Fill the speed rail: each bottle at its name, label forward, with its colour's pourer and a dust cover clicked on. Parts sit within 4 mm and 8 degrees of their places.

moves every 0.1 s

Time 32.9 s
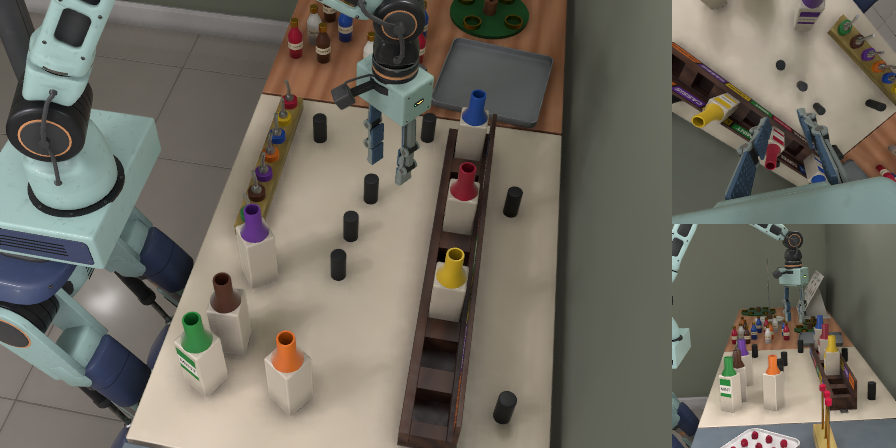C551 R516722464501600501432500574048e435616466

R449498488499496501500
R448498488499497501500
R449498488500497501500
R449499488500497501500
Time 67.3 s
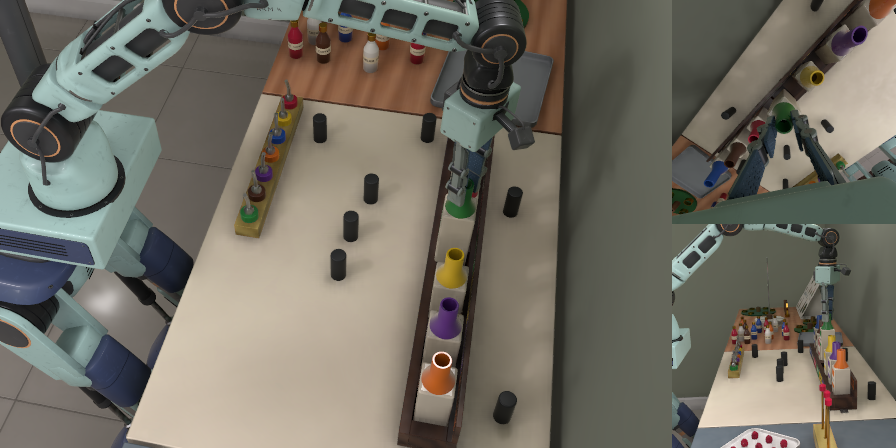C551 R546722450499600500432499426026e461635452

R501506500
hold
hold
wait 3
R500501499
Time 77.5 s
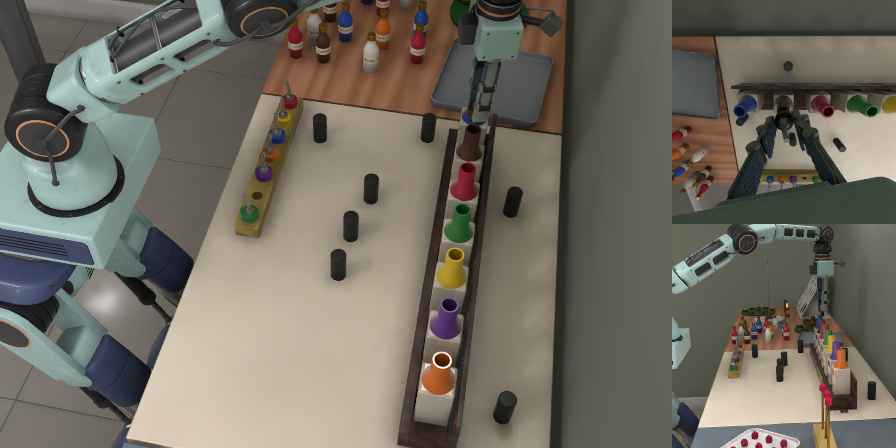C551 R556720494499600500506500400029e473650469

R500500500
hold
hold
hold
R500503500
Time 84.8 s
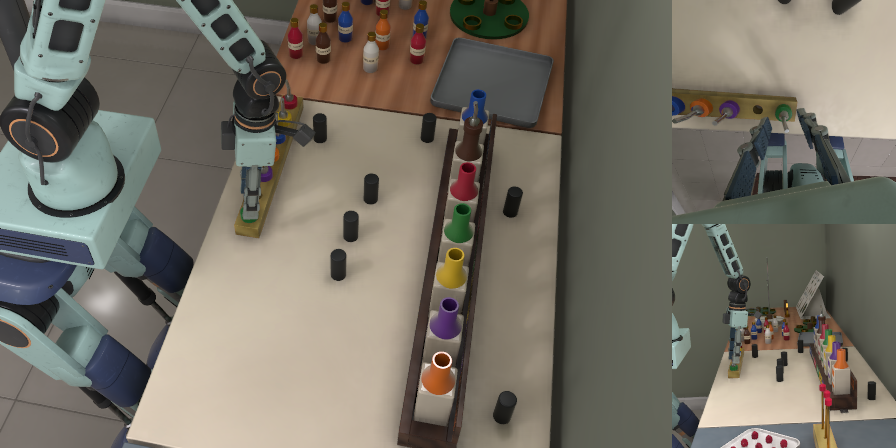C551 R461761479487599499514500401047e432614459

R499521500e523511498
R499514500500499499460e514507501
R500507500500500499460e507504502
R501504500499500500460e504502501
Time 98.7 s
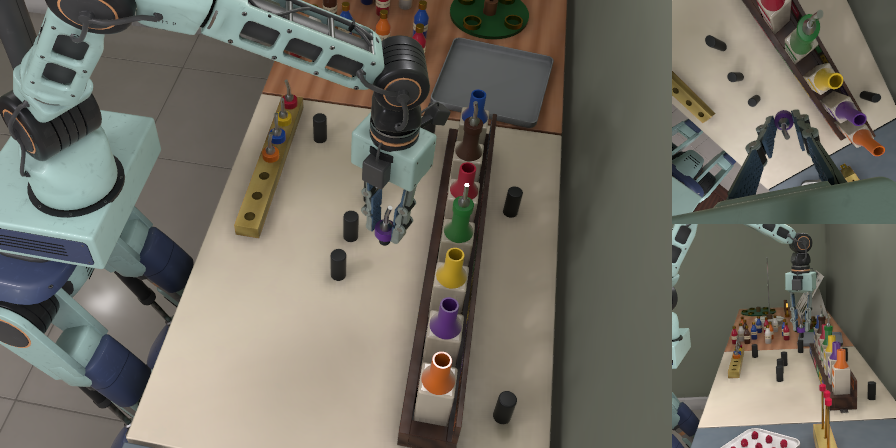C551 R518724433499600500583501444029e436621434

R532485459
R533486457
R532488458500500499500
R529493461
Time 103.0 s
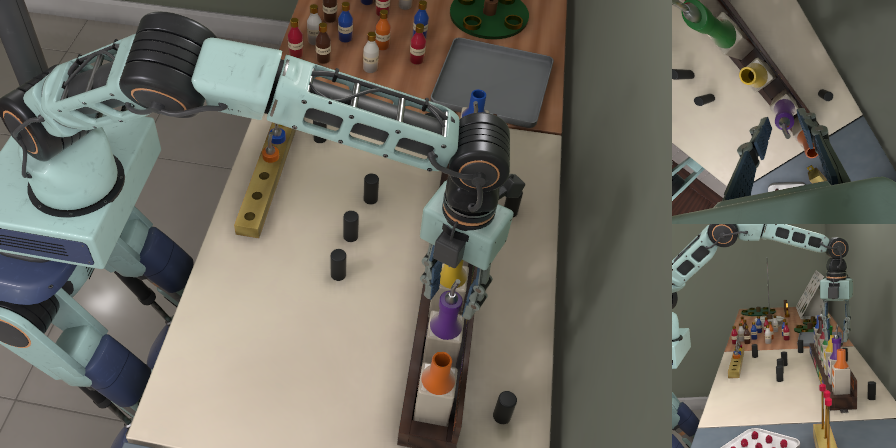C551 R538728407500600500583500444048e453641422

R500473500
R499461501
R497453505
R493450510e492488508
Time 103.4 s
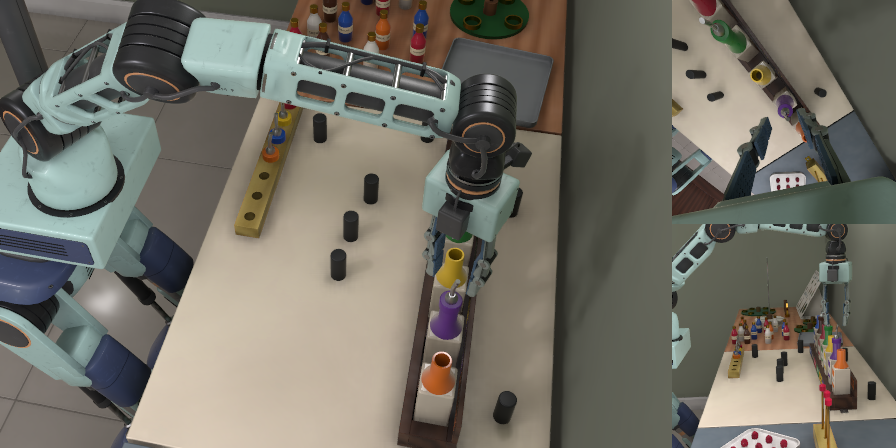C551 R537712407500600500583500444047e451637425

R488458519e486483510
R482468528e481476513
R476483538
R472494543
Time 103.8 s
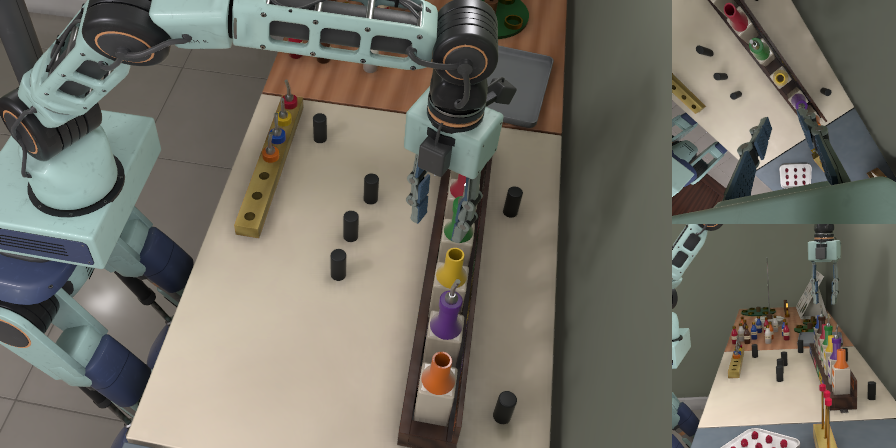C551 R530698419501600500583499444047e443627431

R470504546
R471510546
R471514544
R472516544
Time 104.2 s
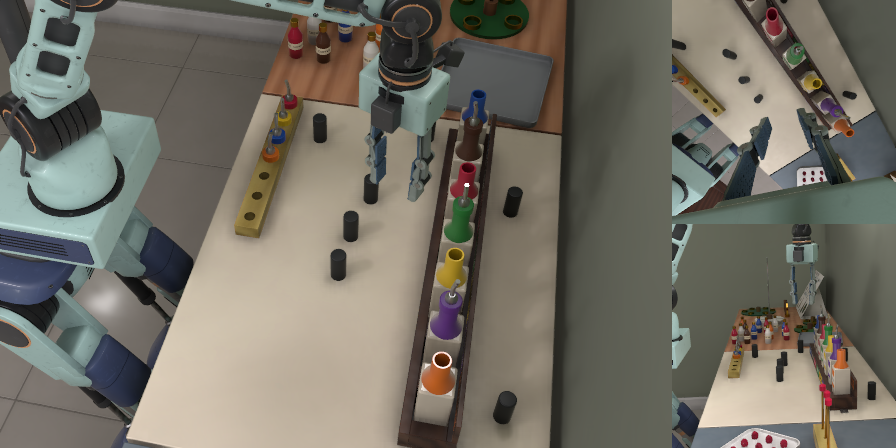C551 R517702439501600500583499444047e430617440

R472519544
R473520543
R473520542
R473521542
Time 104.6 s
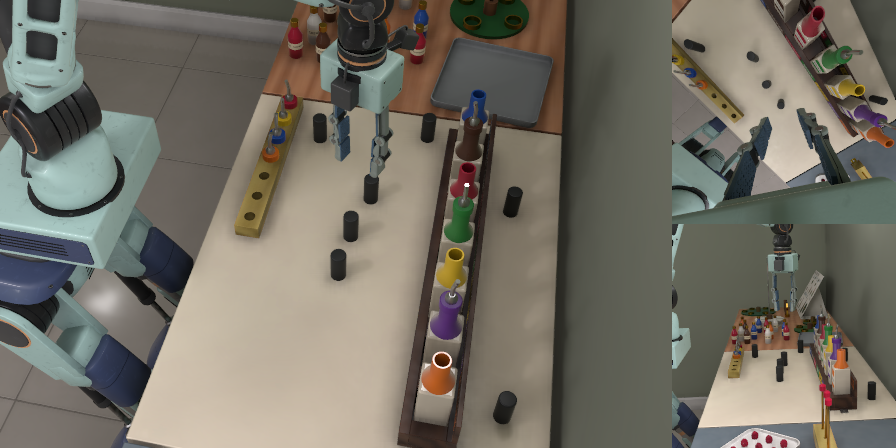C551 R505711458501600500583499444047e422612449

R473522542500500501500
R472523542
R472522542
R473521541
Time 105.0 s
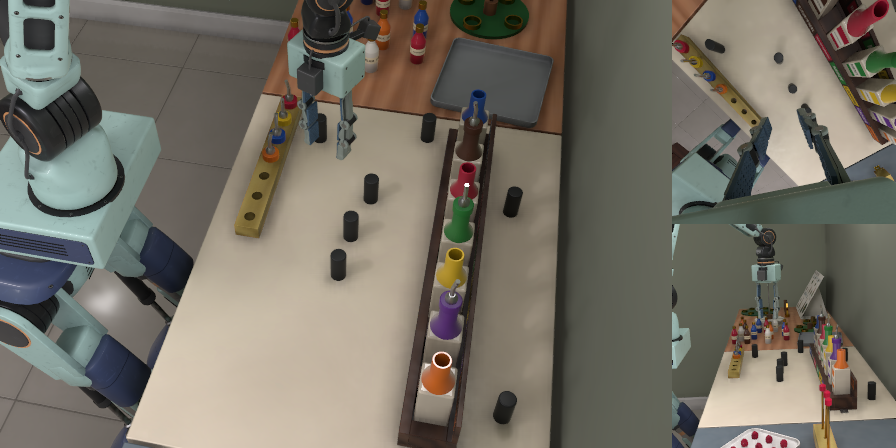C551 R493720476500600499583499444047e418609456

R473523542
R473523542
R473523542
R474523541
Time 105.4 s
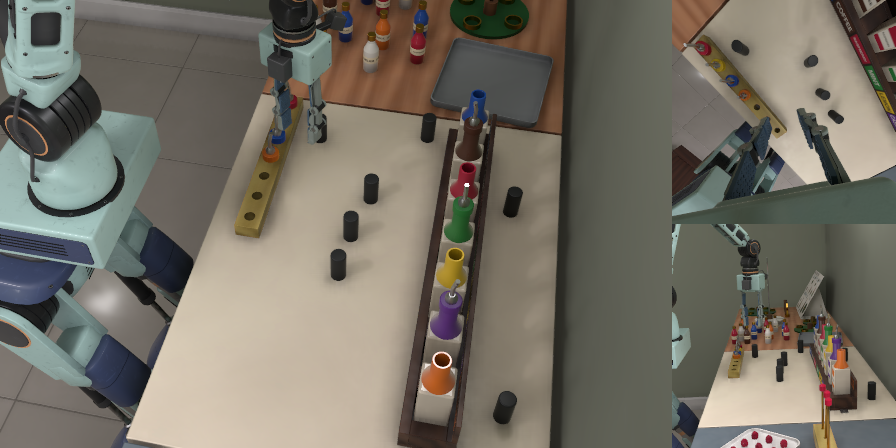C551 R482731494500600499583499444047e419609460

R474526541
R475527539
R478527534
R481527528
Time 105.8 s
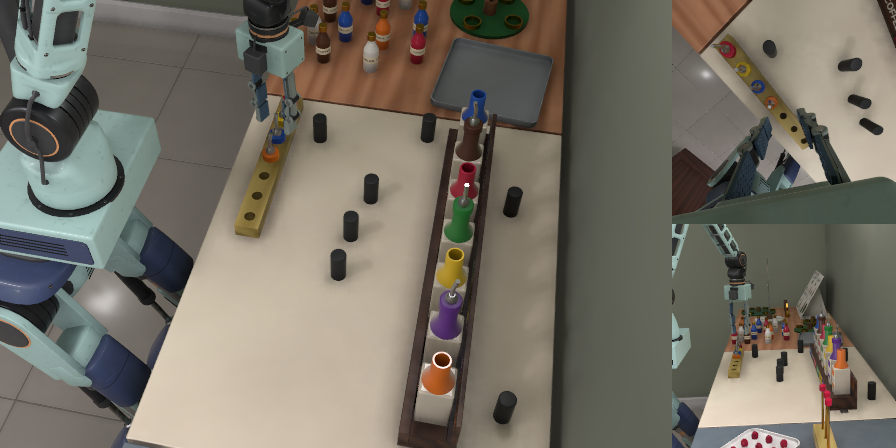C551 R471742511500600499583499444047e427612464

R488522518e521509506
R495515509
R499507502
hold
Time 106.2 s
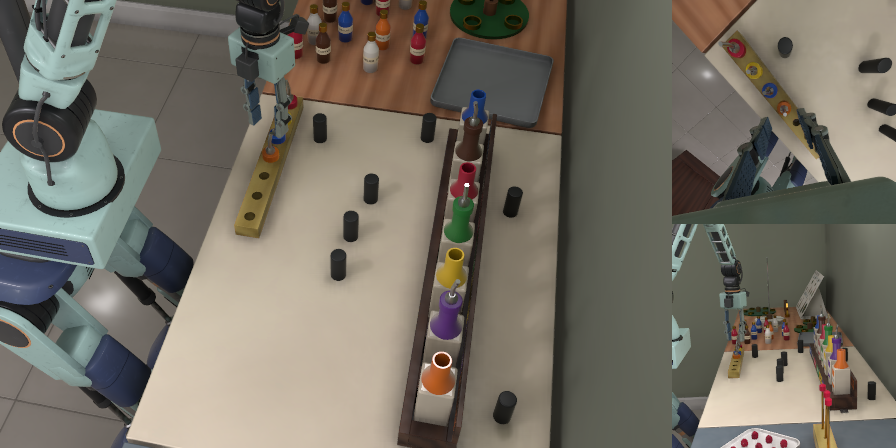C551 R468749516500600500583500444047e434615467

R500500500
hold
hold
hold
R500504500
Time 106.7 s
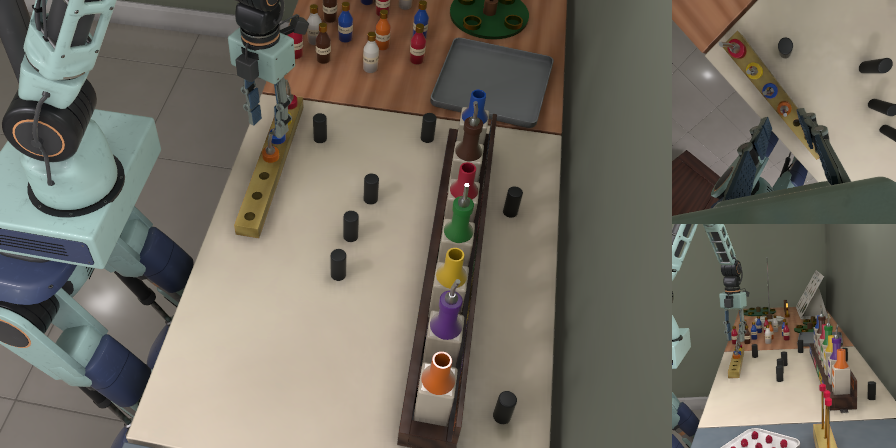C551 R468749516500600500583500444047e434615466

R500510500
R500519500
R500526500
R500529500
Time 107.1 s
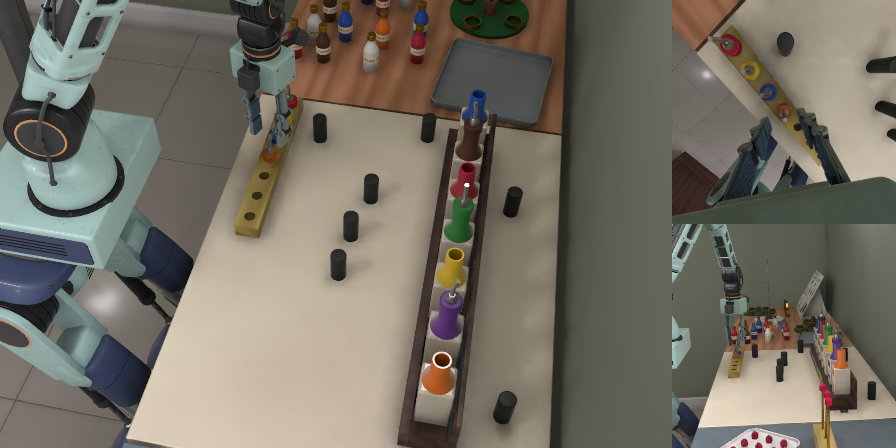C551 R468757516500600500583500444047e440618469

R500527500
R500521500
R500514500500500500460
R500507500500500500460
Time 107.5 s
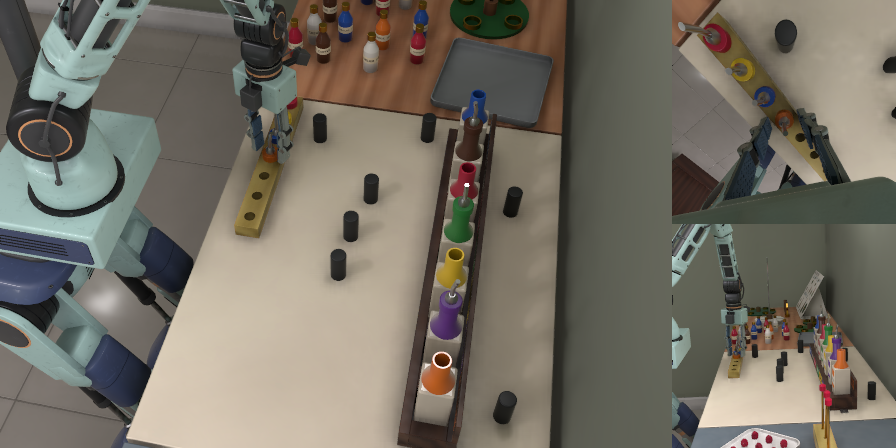C551 R468766516500600500583500444047e447623473

R500503500500500500460
R500501500500500499461
hold
R500500500500500500500
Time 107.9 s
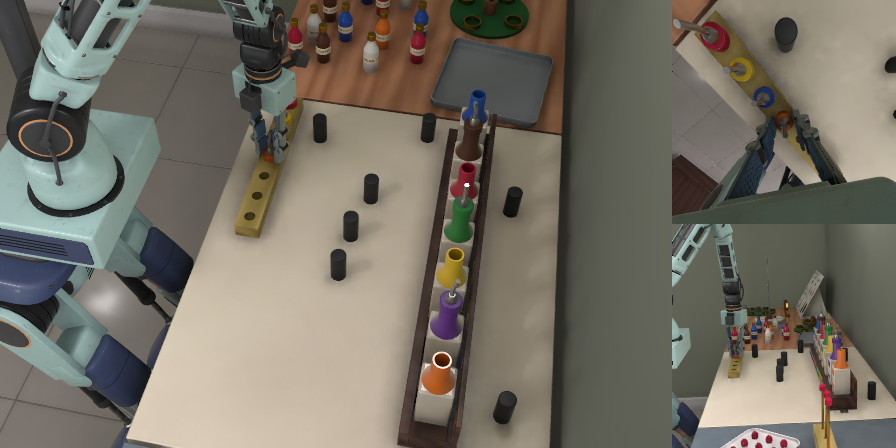C551 R468767516500600500583500444030e447623474

hold
hold
hold
R500494500
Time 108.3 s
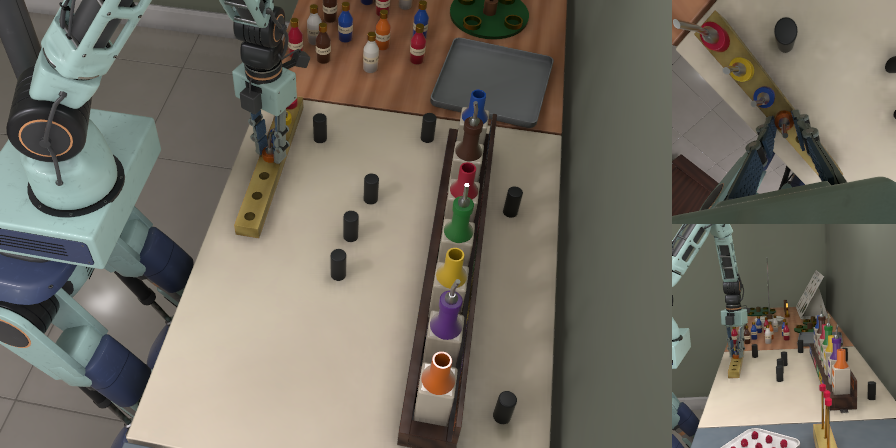C551 R468767516500600500583500444029e447623474

R500487500
R500479498
R502473495
R508472484
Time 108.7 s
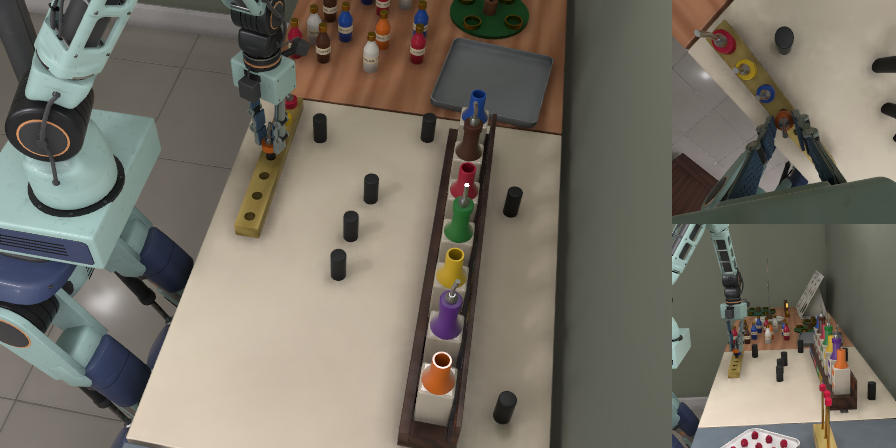C551 R468759515500600500583500444029e441619469

R514475473
R519479463
R522480456
R524482453
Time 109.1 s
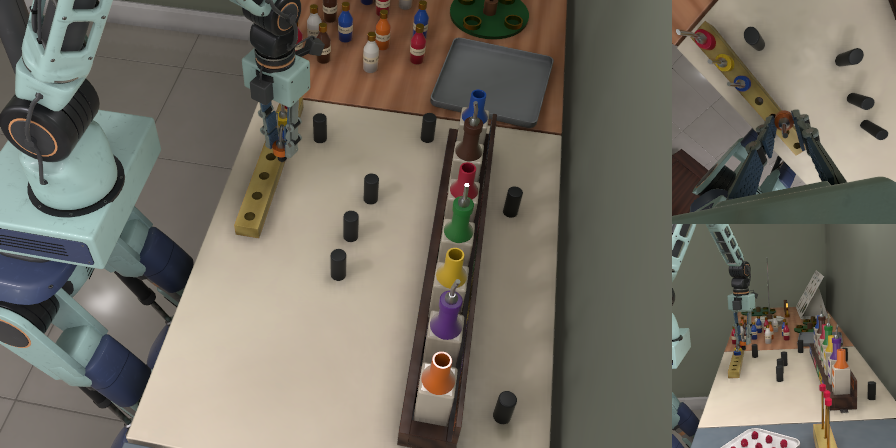C551 R475749500500600500583500444029e432614459

R524484453
R524485454
R524485452
R524486452
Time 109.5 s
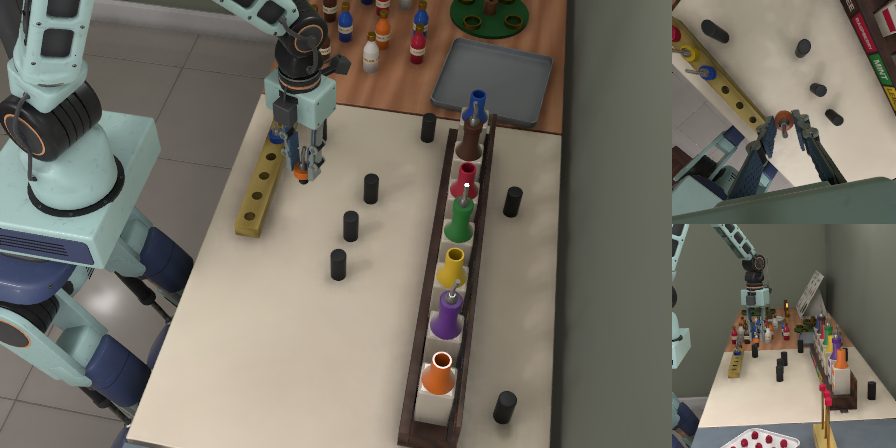C551 R486742480500600500583501444029e427613452

R524486452e497502481
R524486453
R524486453
R524486453
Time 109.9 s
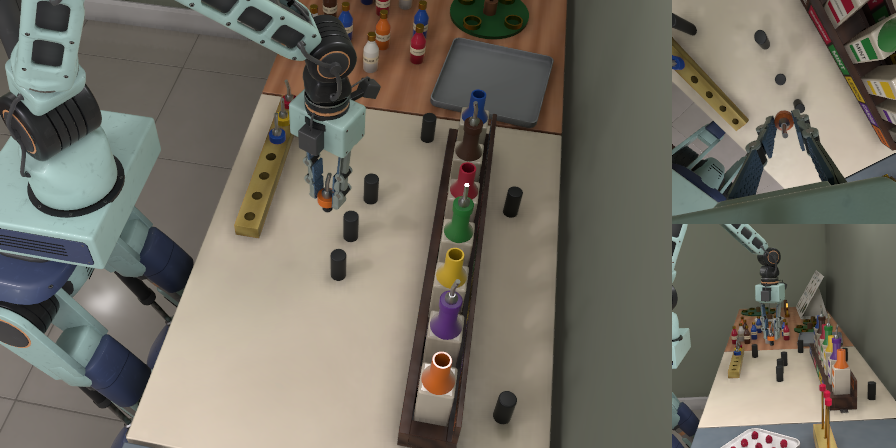C551 R496735459499600500583501444029e427614444

R524485452
R524485452
R524486452
R524486452
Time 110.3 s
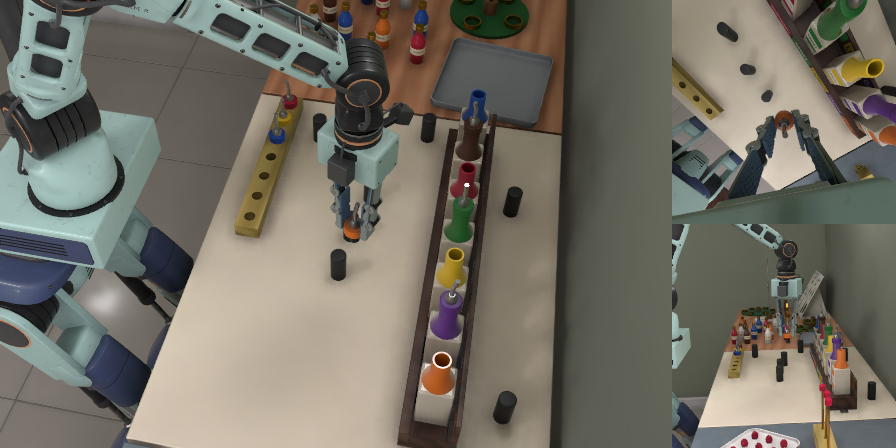C551 R506729438499600500583501444029e429618435

R524486453500500499500
R524486453
R524486453
R524487453
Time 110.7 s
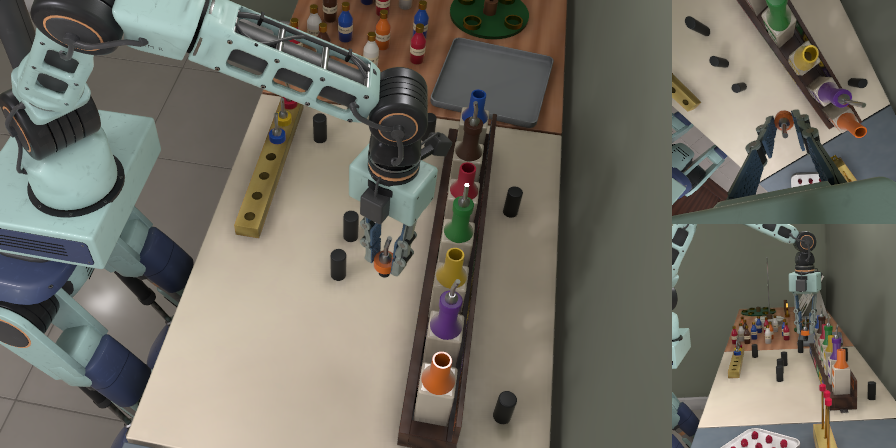C551 R517723417500600501583501444029e435624427

R524488452
R524489452
R524491453
R522495457
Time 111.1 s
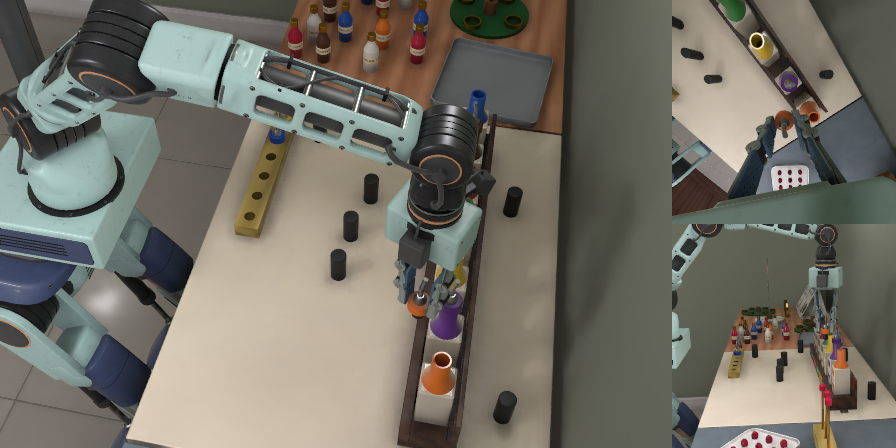C551 R527718396499600501583501444029e444635418

R520500462
R513505474
R507508487
R502505496
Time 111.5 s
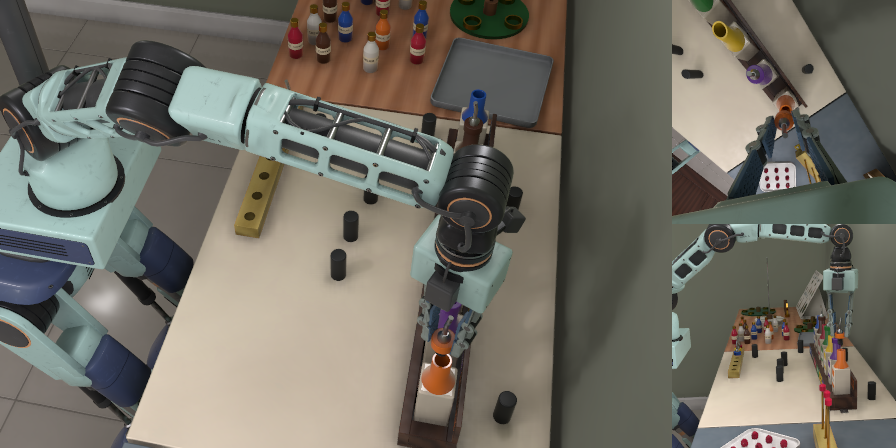C551 R533719385500600501583501444029e451645415

hold
R500500500
hold
hold
R501502500
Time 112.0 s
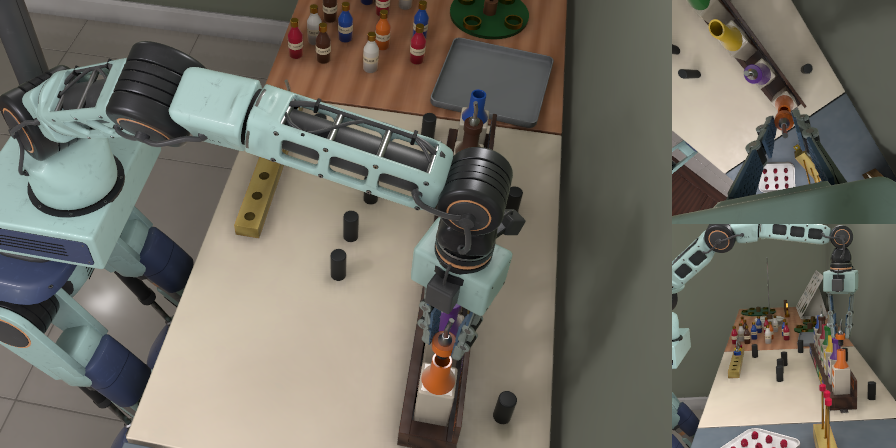C551 R533720384500600500583500444029e451645414

R501505500
R501511501e499504496
R500515501
R500517500
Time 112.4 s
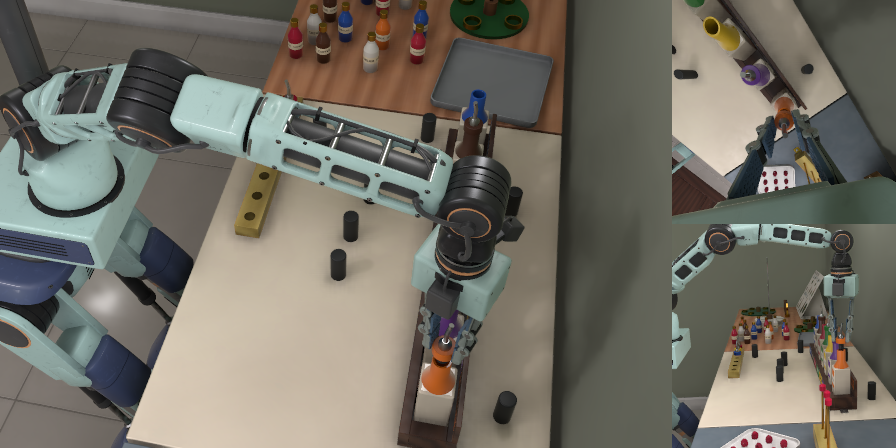C551 R533724385500600500583500444029e451646413

R500517500
R500517500
R500516500
R500515500
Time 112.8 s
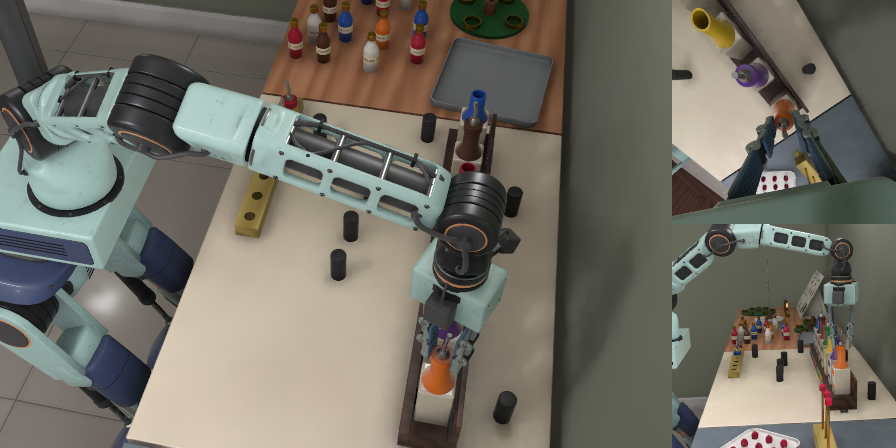C551 R533729385500600500583500444029e451647412

R500517499
hold
hold
R500511500
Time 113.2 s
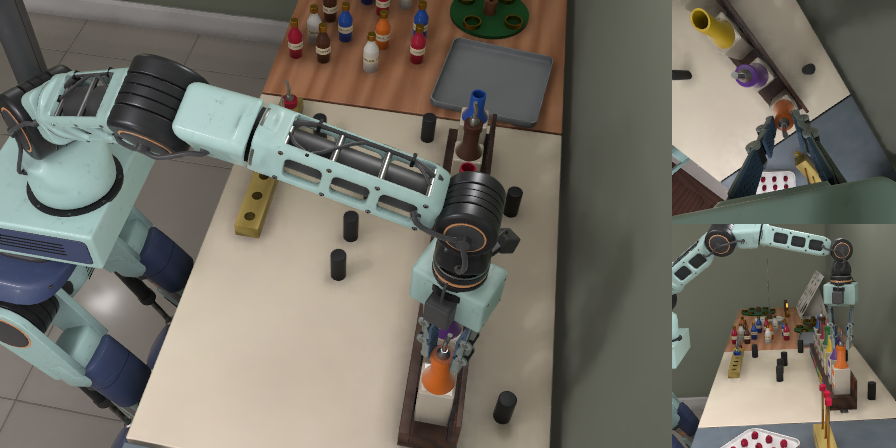C551 R533729385500600500583500444029e451648412

R500505500
R500501500
R500497499
R500496500
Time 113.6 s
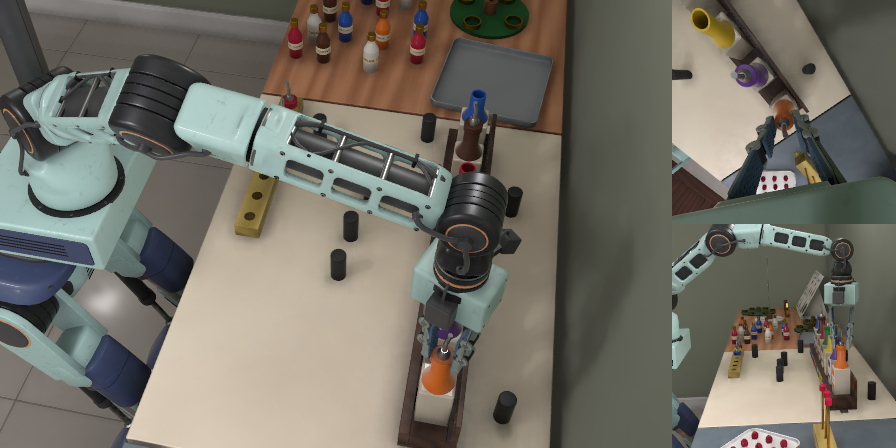C551 R533729385500600500583500444029e451647413

R499496500
hold
hold
hold
R500501500
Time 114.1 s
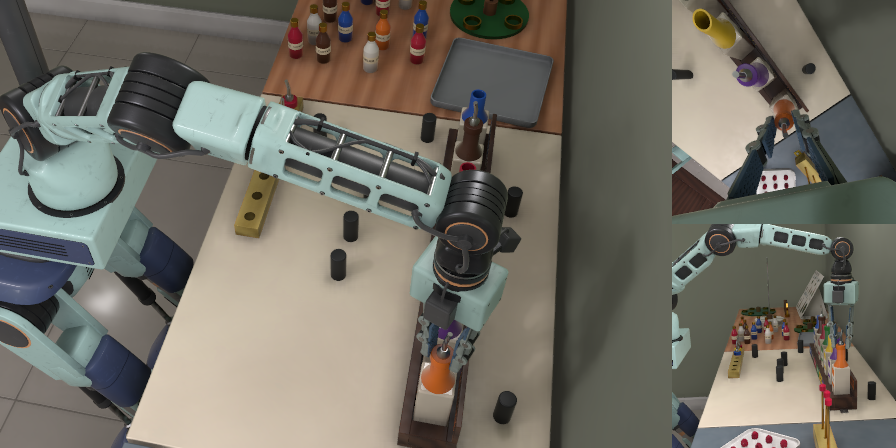C551 R533728385500600500583500444029e451647413

R500503500500500500518
hold
R500500500
R500499500
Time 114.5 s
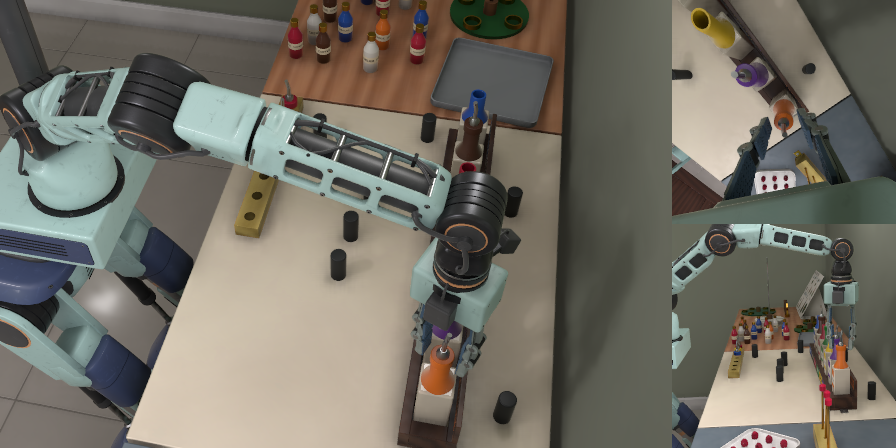C551 R533729385500600500583500444047e451647413

hold
hold
hold
R500496500
R500489500
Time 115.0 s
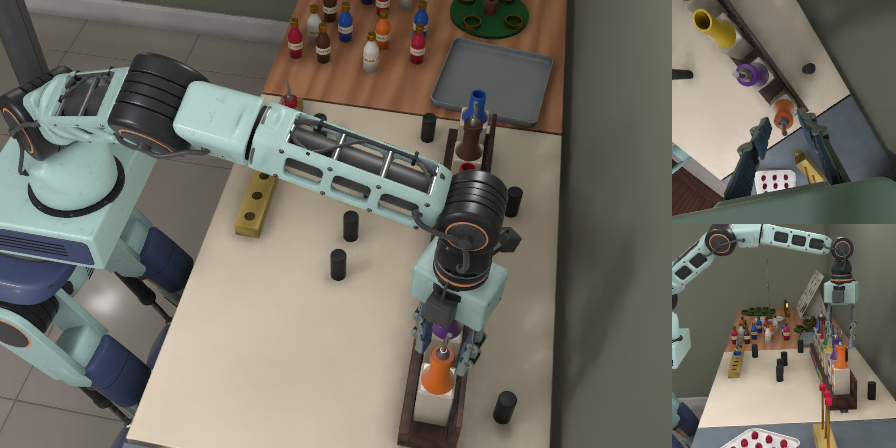C551 R533727385500600500583500444047e451647413

R500479500
R500471500
R500467500
R500468501
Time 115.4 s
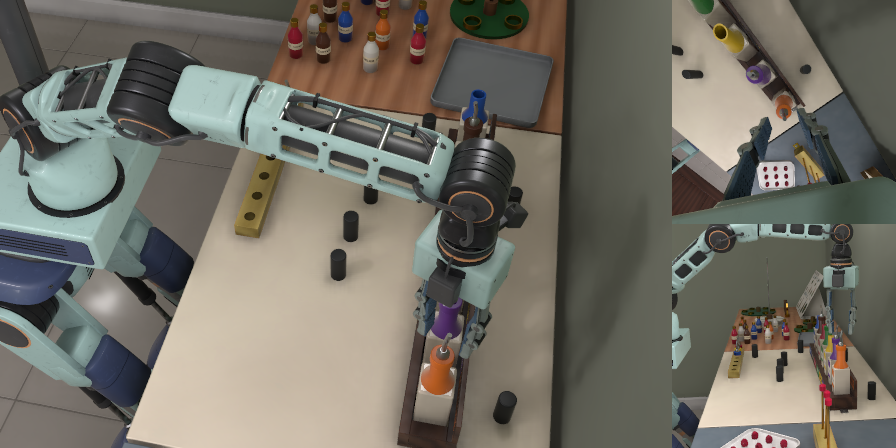C551 R533715385500600500583500444047e451645415

R500476500
R500486500
hold
R500499500
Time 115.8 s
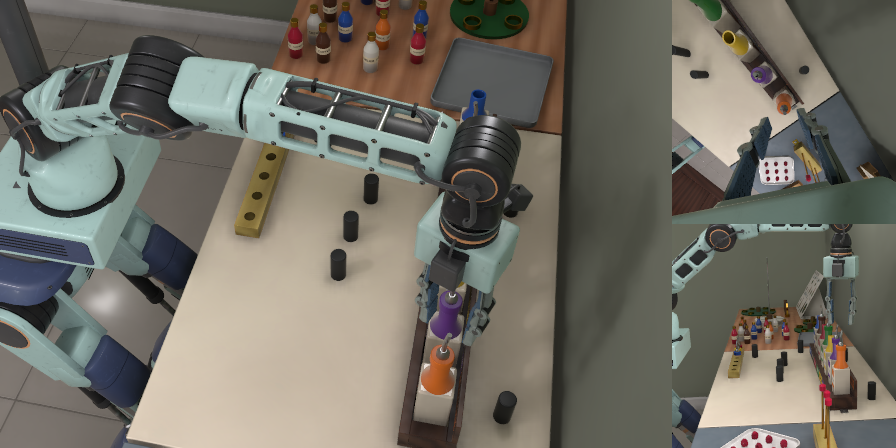C551 R533709385500600500583500444048e451644416

hold
hold
B501501500
B508505500
B521512499
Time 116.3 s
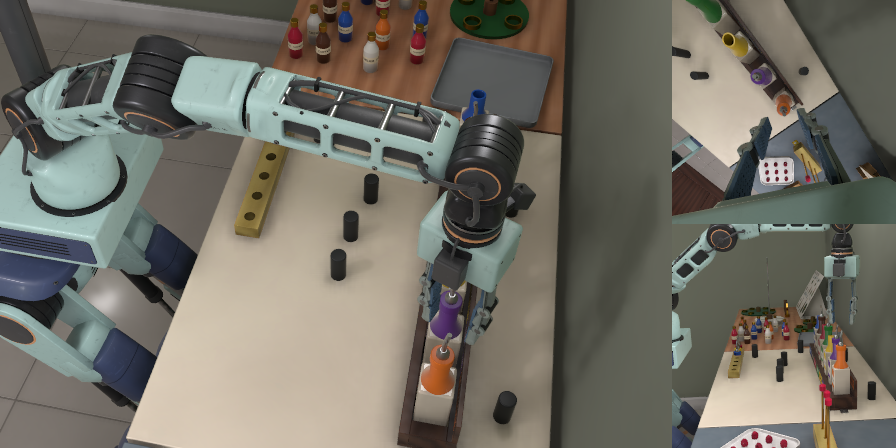C551 R535709385500600500583500444047e453644417

B533518499
B537520499
B532517500
B519510500
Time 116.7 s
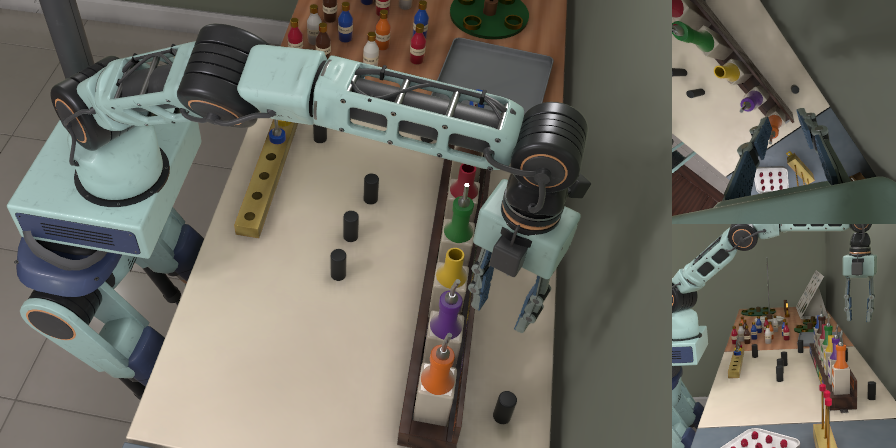C551 R552710390500600500583500444047e468644421

hold
hold
hold
hold
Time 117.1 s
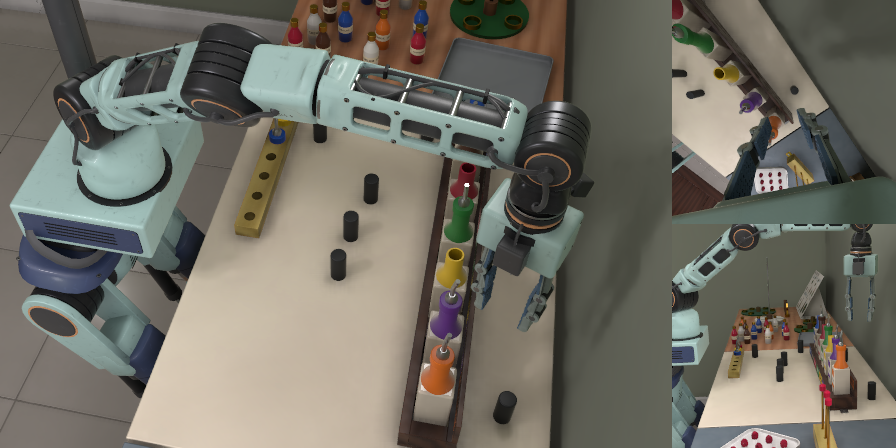C551 R551709390500600500583500444047e470644422

hold
R499499501
R498496504
R495493509
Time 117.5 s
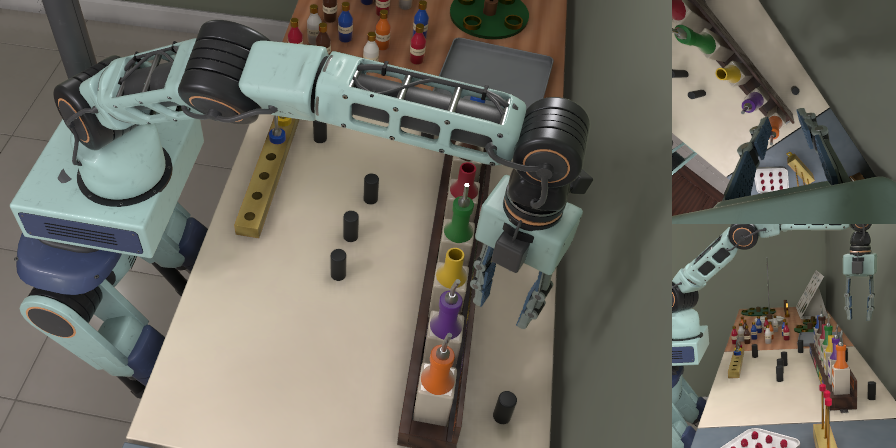C551 R551708391500600500583500444047e469643422

R488493520
R481496532
R475500542
R472505547
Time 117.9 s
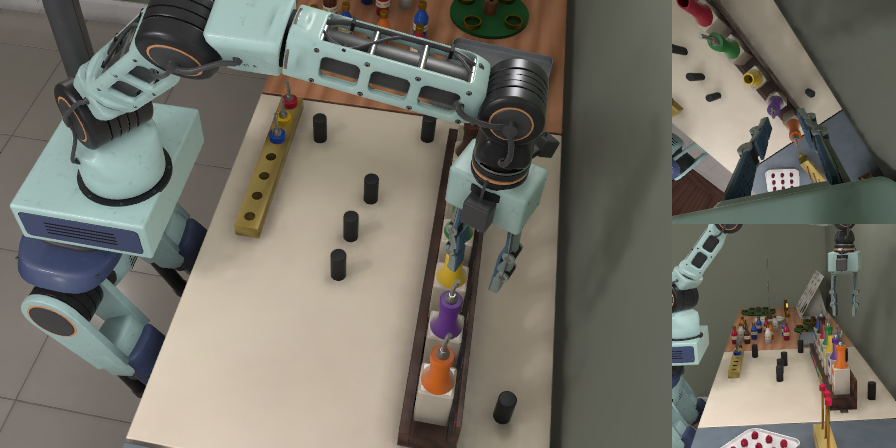C551 R542708406500600500583500444047e459631427

R472508548
R473510547
R472511548
R471511548
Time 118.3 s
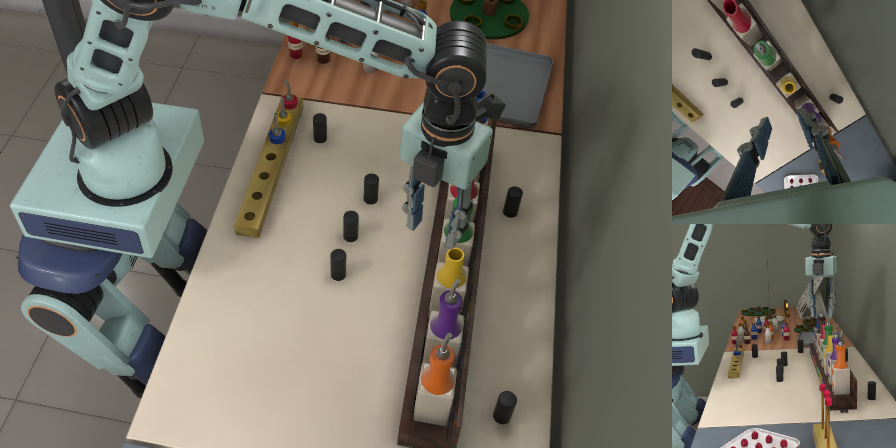C551 R530712427501600500583499444047e447619437

R472511547
R473511546
R473511547
R472511548
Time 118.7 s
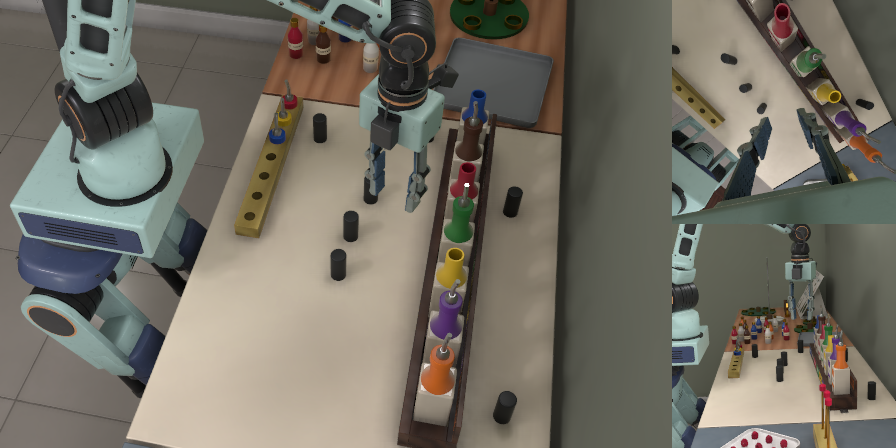C551 R518717447501600500583499444047e438612449

R472511548
R472511546
R472511546
R473511546
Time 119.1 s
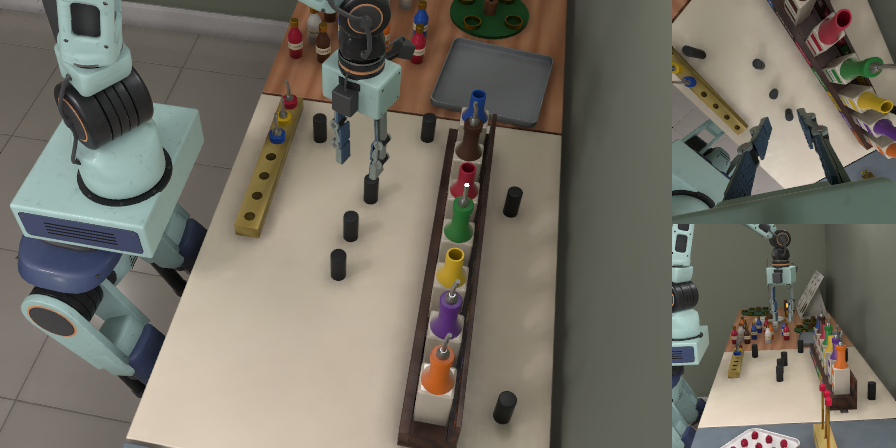C551 R506722467501600500583499444047e430608461

R473511547
R472511548
R472511547
R473511546
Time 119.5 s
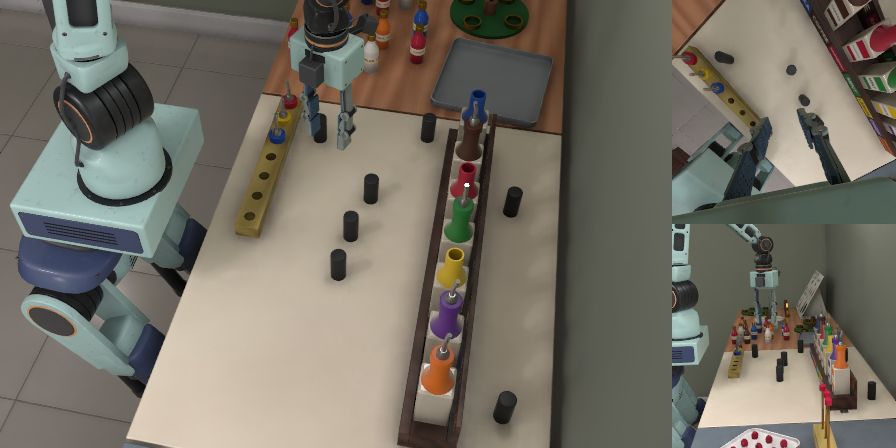C551 R494727488501600500583499444047e424607470

R473511546
R472512547
R473513546
R474515546501500501500
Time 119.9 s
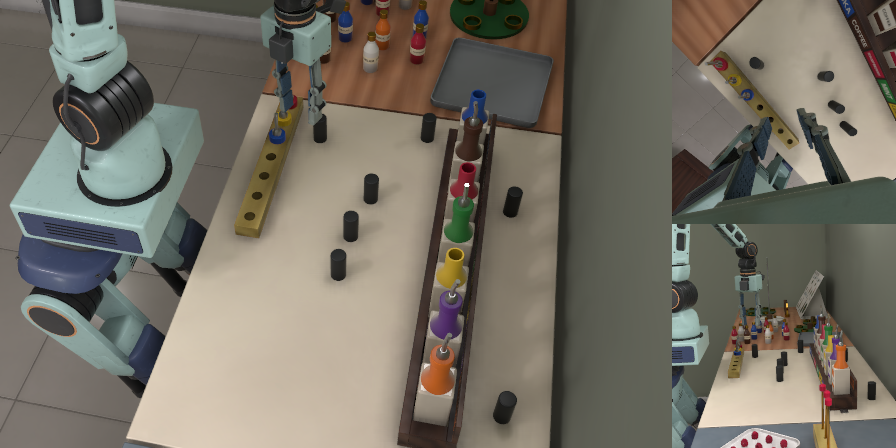C551 R482732508501600499583499444047e422607473

R474519545e534505488
R475523543
R479527537
R484529528
